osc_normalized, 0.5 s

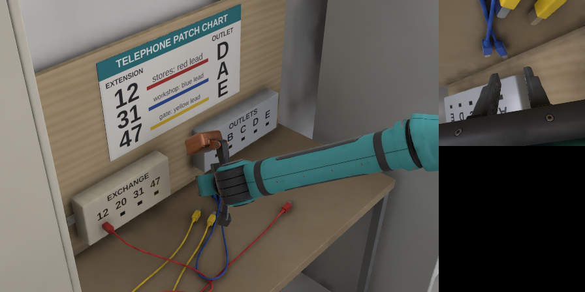R 732 302 66, 77 -22 -60, 29 96 2, 34. Camera -180 904 955, 67 -46 -58, -57 -82 0

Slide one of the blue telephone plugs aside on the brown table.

[0.075, -0.025, -0.065, -0.015, -0.013, 0.027, 0.38]
